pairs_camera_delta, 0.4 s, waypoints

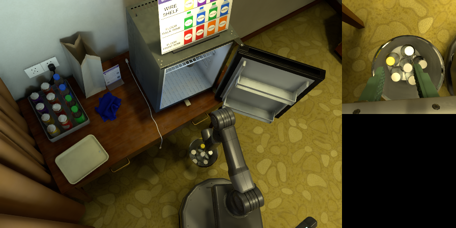R 276 191 2012, 21 27 94, 36 87 -33, 44. Base. Camera 2343, 9 -38 -92

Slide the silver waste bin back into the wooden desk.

position x=+28 y=+134 z=+25 rotation rx=+4.0 ry=+4.0 rz=-7.6 | base forward=+0 left=+0 turn_left=+0.0
